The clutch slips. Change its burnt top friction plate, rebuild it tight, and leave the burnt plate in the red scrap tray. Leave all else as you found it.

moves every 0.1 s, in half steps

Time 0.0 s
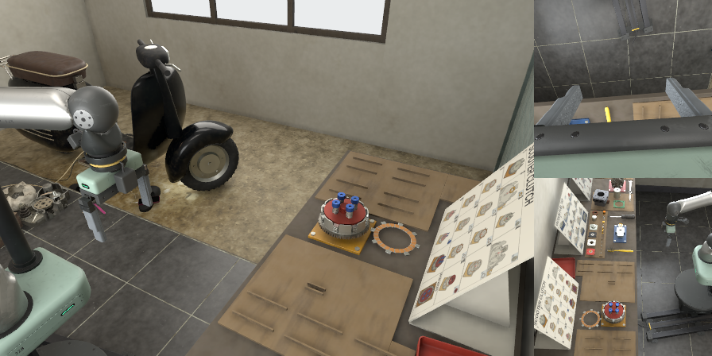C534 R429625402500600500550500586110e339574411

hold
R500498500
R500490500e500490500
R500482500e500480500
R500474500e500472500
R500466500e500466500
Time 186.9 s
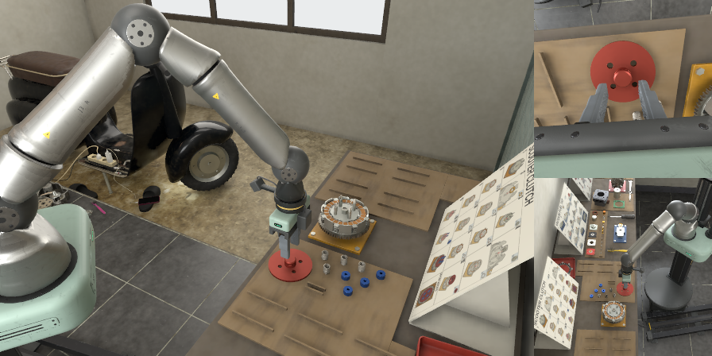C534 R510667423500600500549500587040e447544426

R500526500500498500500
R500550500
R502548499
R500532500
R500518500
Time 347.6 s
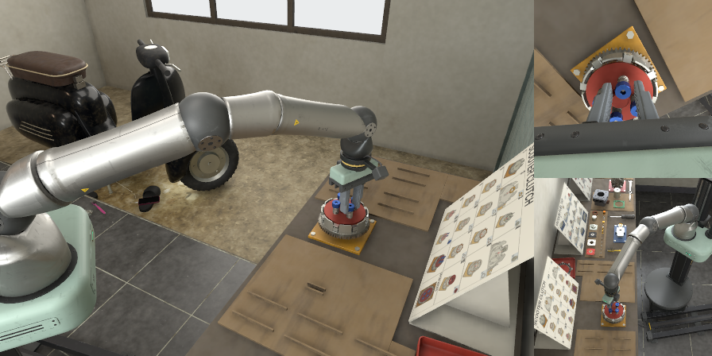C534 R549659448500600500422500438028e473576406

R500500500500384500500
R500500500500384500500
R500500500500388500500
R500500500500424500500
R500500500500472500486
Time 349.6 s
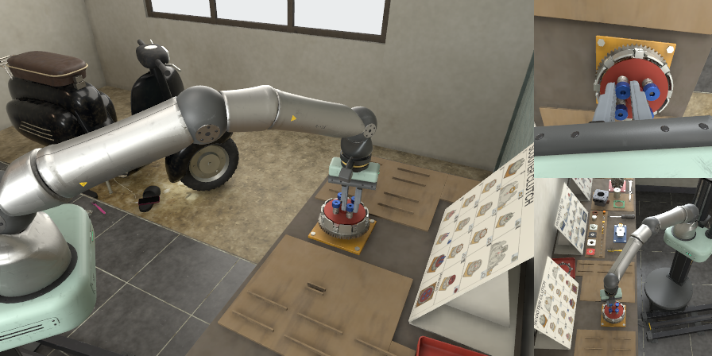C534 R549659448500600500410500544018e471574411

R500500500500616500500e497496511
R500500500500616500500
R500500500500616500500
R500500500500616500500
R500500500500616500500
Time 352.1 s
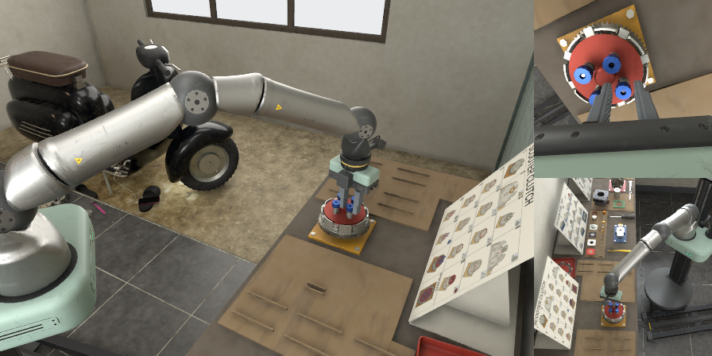C534 R549659448500600500577500436028e466573425

R500500500500384500500
R498500501500384500500
R502500499500384500500
R500500500500384500500
R500500500500384500500
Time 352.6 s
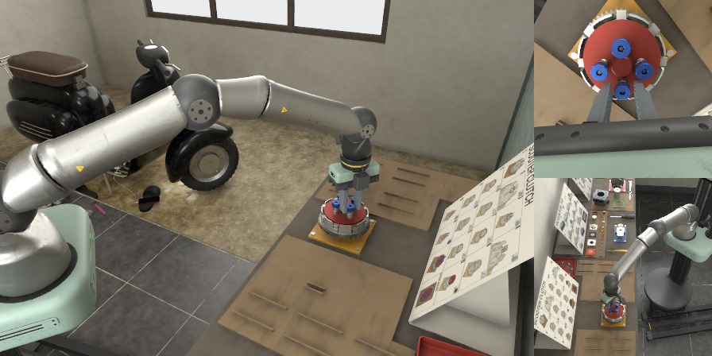C534 R549659448500600500591500542028e468572420

R500498500500384500500
R500500500500384500500
R500502500500384500500
R499500498500384500500
R500500500500384500500
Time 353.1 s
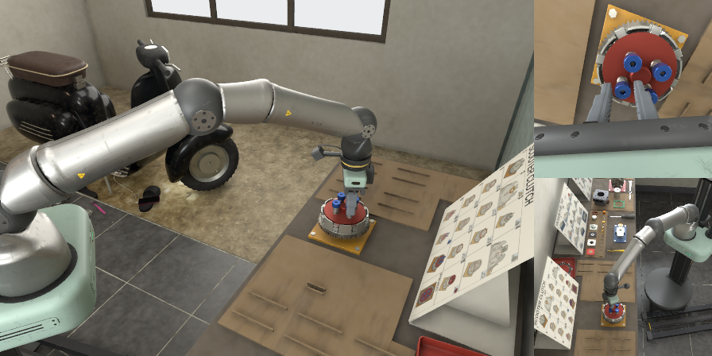C534 R549659448500600500501500600028e469573415

R500500500500384500500
R500502500500384500500
R500500500500384500500
R500500500500386500500
R500500500500386500500
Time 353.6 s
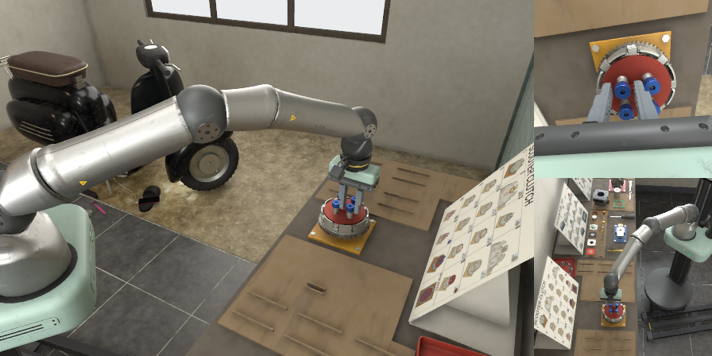C534 R549659448500600500410500544028e471574410

R500500500500384500500
R500500500500384500500
R500500500500384500500e506510478
R501500502500384500500
R500500500502384499500
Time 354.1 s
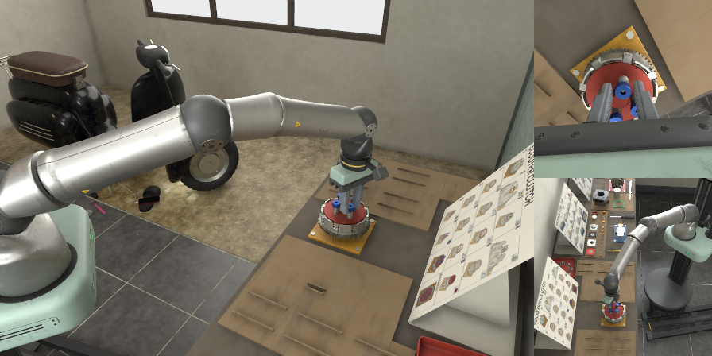C534 R549659448499600500421499438028e473577406

R500500500502384499500
R499500498500384500500
R500500500500388500500
R500500500500424500500
R502500499500472500486
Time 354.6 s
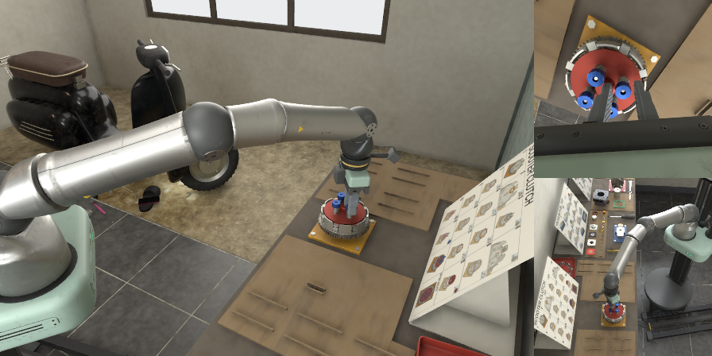C534 R549659448500600500509500400028e474579403

hold
R500500500500500500500
hold
R500500500500504500492
R500500500500540500500
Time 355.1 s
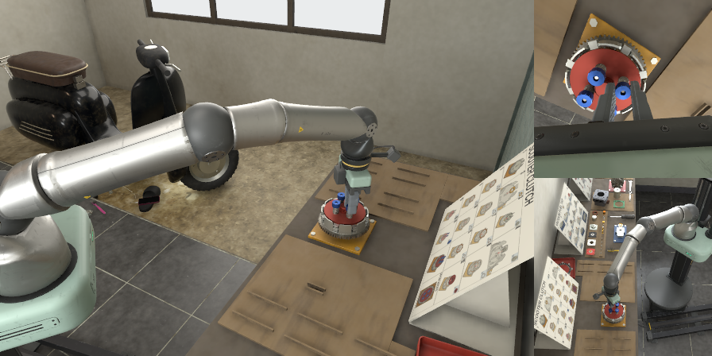C534 R549659448500600500506500400019e474579403

R500500500500588500500
R500500500500612500500
R498500501500614500500
R498500501500616500500
R500500500500616500500e496494509
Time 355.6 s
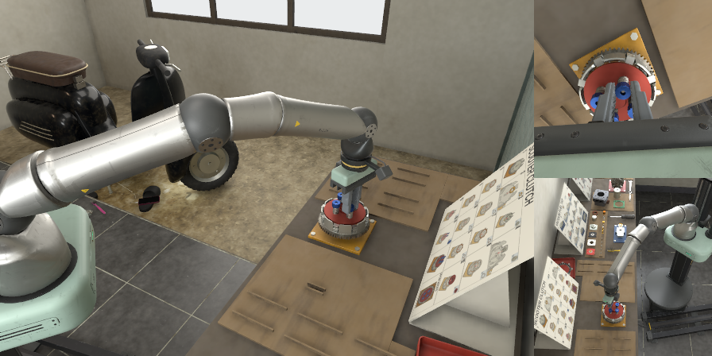C534 R549659448500600500415500447019e473576406

R500500500500616500500
R501500502500616500500
R501500502498616501500
R501500502498616501500
R501500502500616500500
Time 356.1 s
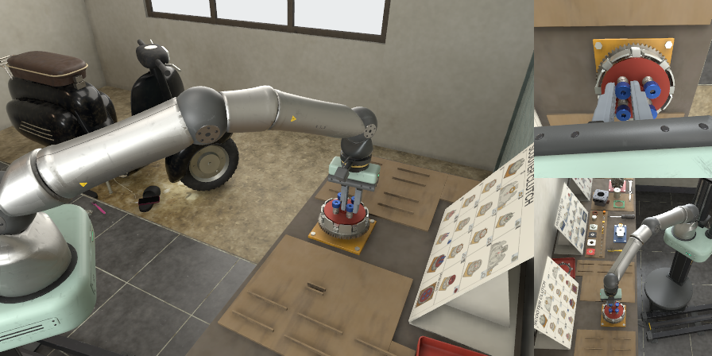C534 R549659448500600500415500553019e471575410

R501500502500616500500
R501500502500618500500
R501500502500616500500
R501500502500616500500
R501500502500616500500
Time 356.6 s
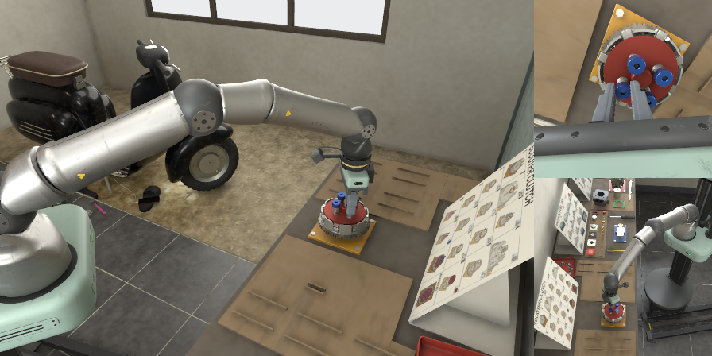C534 R549659448500600500512500599019e469573415

R500500500500616500500e495496512
R500500500500616500500
R500500500500616500500
R500500500498616501500
R500500500498616501500
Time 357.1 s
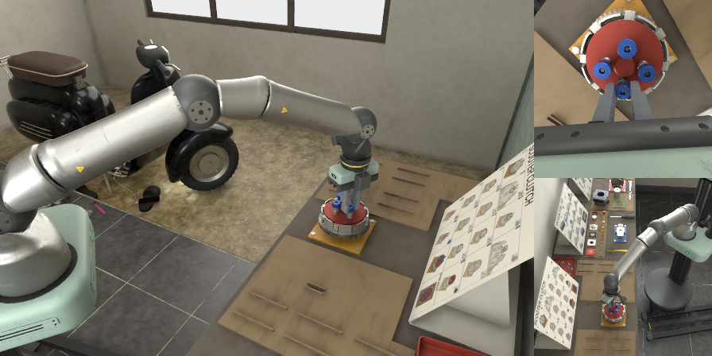C534 R549659448500600500595500532019e468573420

R500500500500616500500
R500500500500616500500
R500500500500616500500
R500500500500616500500
R500500500498612501500
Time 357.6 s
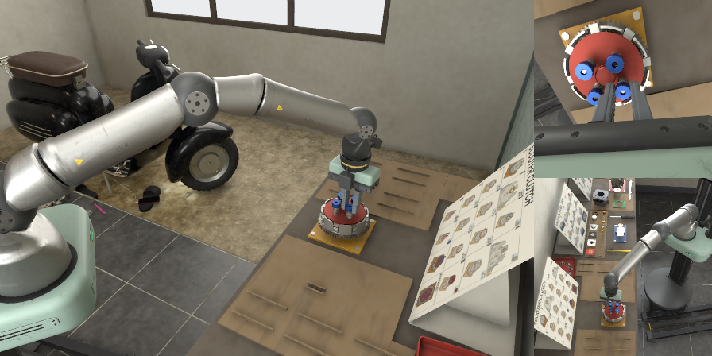C534 R549659448500600500570500429019e466573425

R500500500498576501500
R500498500500528500500
hold
R500498500500500500500
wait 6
R500496500500500500510
R500496500500500500509
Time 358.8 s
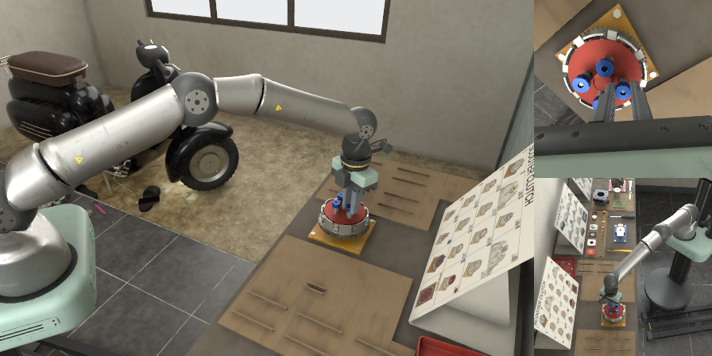C534 R549659448500600500552500415019e465574427

hold
hold
R500502500500482500500
R500502500500436500500
R499500498500398500500
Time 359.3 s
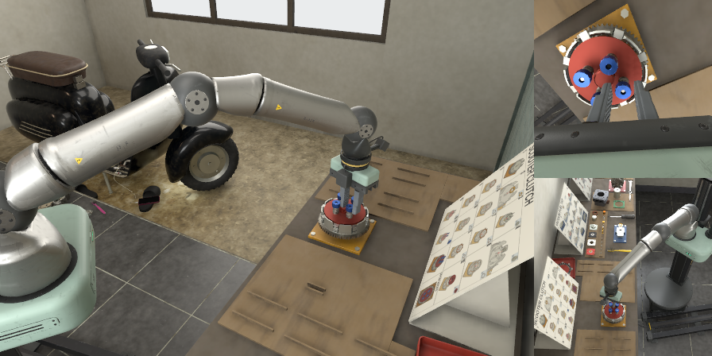C534 R549659448500600500570500429028e466574426

R500500500500386500500
R500500500500384500500
R500502500501384502500e508500474
R500500500501384502500
R500500500500384500500
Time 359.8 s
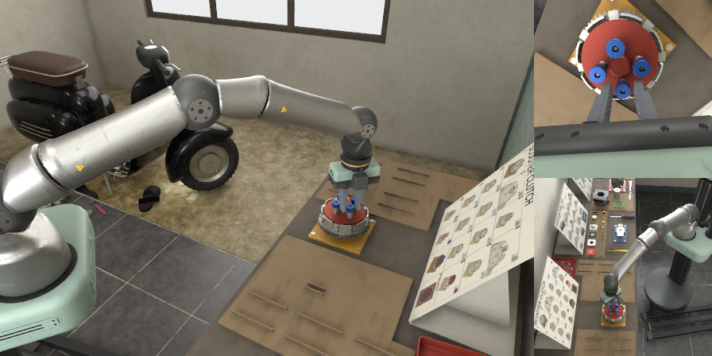C534 R549659448500600500595500532028e468573420

R498500501500384500500
R500500500500384500500
R502500499500386500500
R500500500500386500500
R499500498500384500500
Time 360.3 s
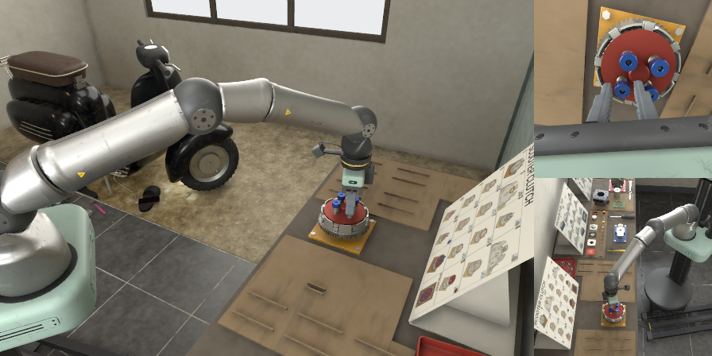C534 R549659448500600500513500599028e469573416

R498500501500384500500
R500502500500384500500
R500502500500384500500
R500500500500384500500
R498500501500384500500
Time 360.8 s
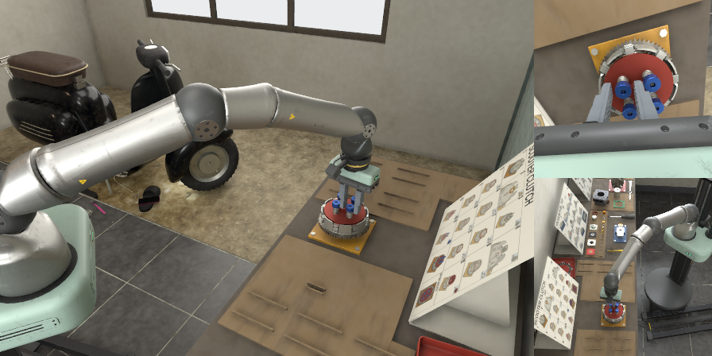C534 R549659448500600500416500554028e471574411

R500500500500384500500e509510479
R500500500500386500500
R502500499500384500500
R500500500500384500500
R500500500500404500500
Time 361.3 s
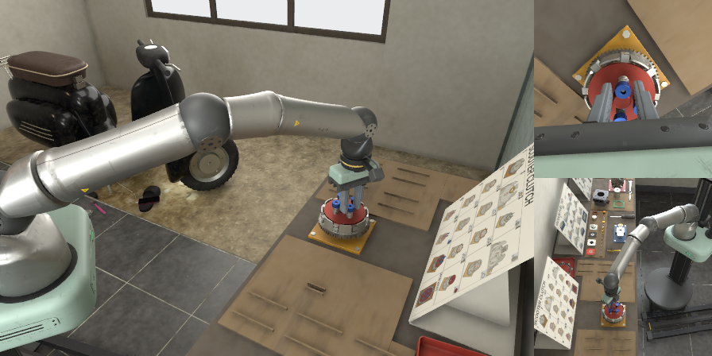C534 R549659448500600500415500448028e472576406

R500498500500448500500
R500500500500486500484
hold
hold
hold
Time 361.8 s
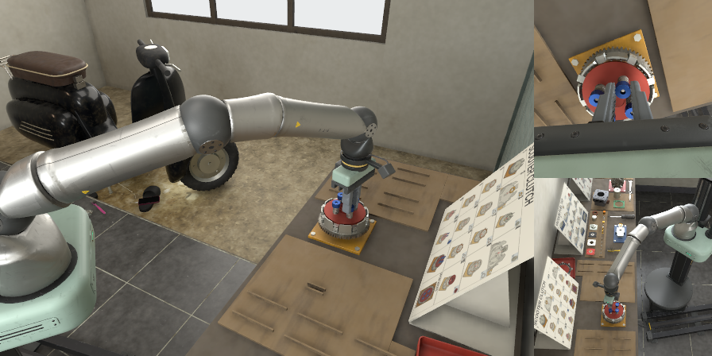C534 R549659448500600500429500430019e473577406

R500500500500518500500
R500500500500564500500
R500500500500602500490
R500500500500614500500
R500500500500616500500
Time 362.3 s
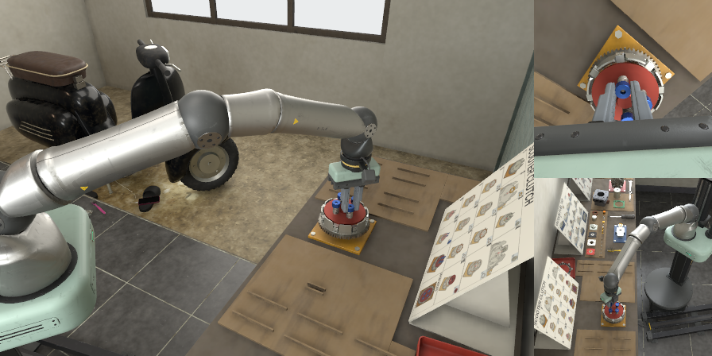C534 R549659448500600501401500489019e472575408

R500500500498616501500
R500500500498616501500e495498512
R500500500500616500500
R500500500500616500500
R500500500500616500500
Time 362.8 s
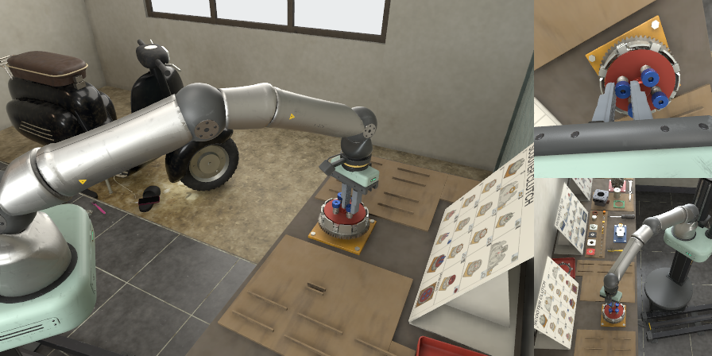C534 R549659448500600500447500585019e470573412

R500500500500616500500
R500500500500616500500
R500500500500616500500
R500500500500616500500
R500500500500616500500
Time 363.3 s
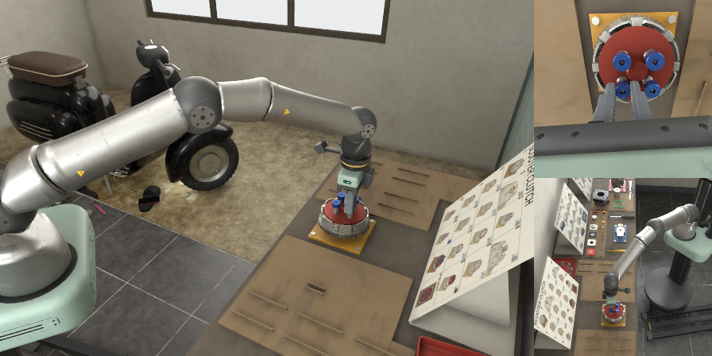C534 R549659448500600500544500590019e468572418

R500500500500616500500
R500500500500616500500
R500500500500618500500
R500500500500618500500
R500500500500618500500
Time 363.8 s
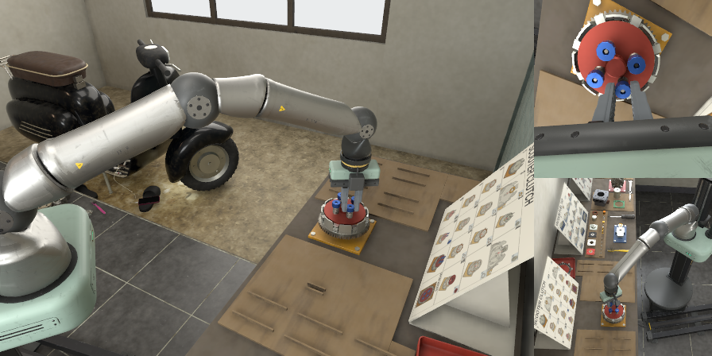C534 R549659448500600500599500488018e466573423

R500500500500616500491
R500500500500616500500e497502511
R500500500500600500491
R500500500500554500500
R500500500500516500510
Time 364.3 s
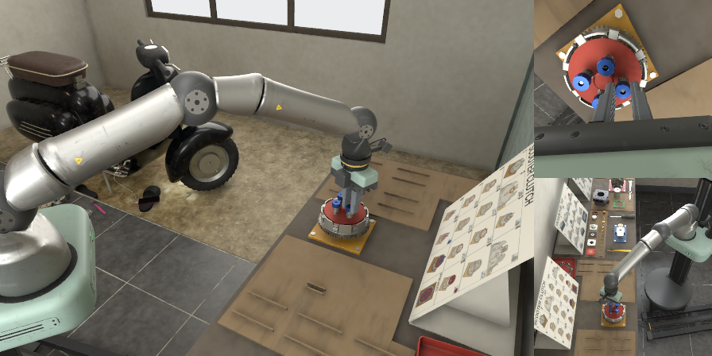C534 R549659448500600500553500415018e465573426

R500500500500502500510
hold
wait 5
R500502500
hold
hold
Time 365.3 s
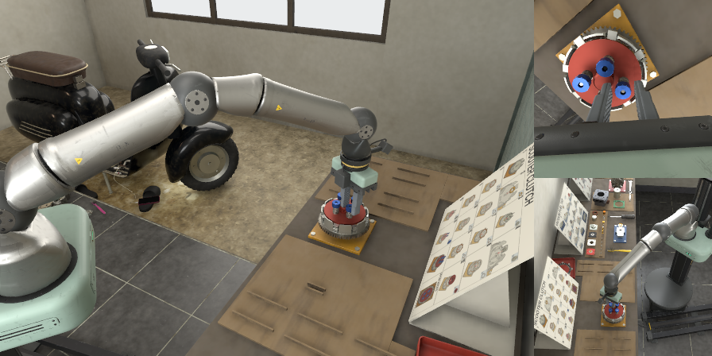C534 R549659448500600500552500415028e465573426

hold
R500480500
R498458501500492500540
R493438499500458500540
R483428498498422501540
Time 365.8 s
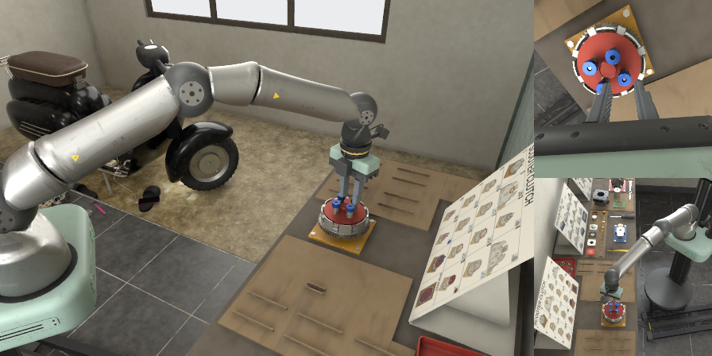C534 R548649448500600500570500428028e464569425

R468424497500400500540
R455422498500390500540
R449422495500388500540
R445424497500388500524
R448424497498388501500
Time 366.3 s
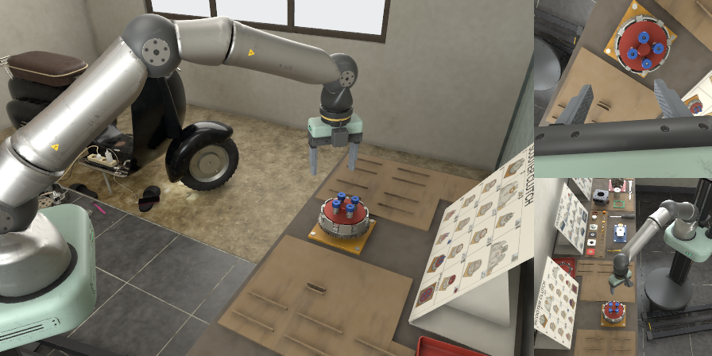C534 R535627447501600500597499526080e453547419

R453426499498392501500
R468436497499410503500
R483448498499432503500
R496470500501462502500
hold
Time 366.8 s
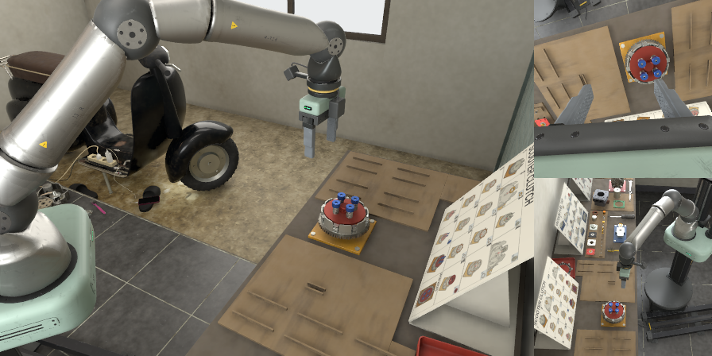C534 R529613447500600500562500578080e447537413

hold
R500502500
hold
hold
hold
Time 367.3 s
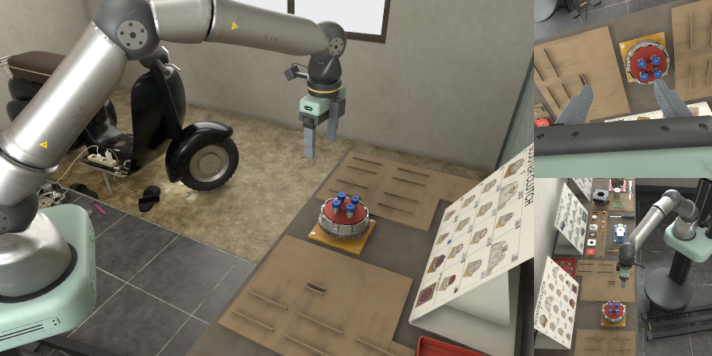C534 R529614447500600500562500578080e447537413

hold
hold
hold
hold
hold
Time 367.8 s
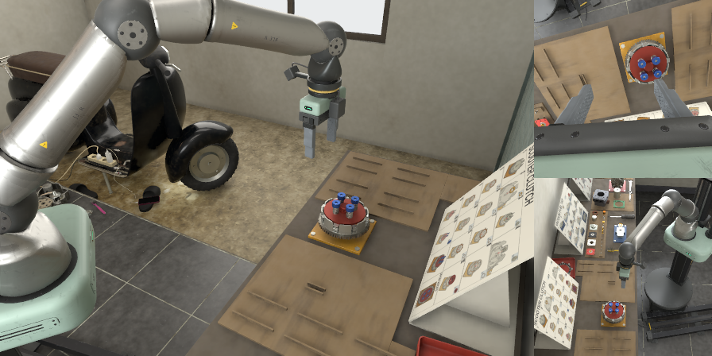C534 R529614447500600500562500578080e447537413

done
